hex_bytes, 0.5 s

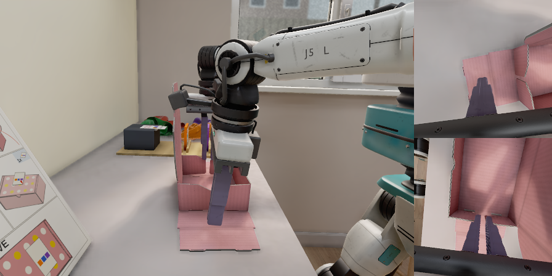R 11 213 754, -1 100 0, -100 -1 -7, 12. L 22 235 445, -11 98 16, -4 -16 99, 0. Camera 277, 1 21 98, 100 -3 0

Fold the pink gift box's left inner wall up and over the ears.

800800800800800800E2E79658E7A09BC6F78A1FFF
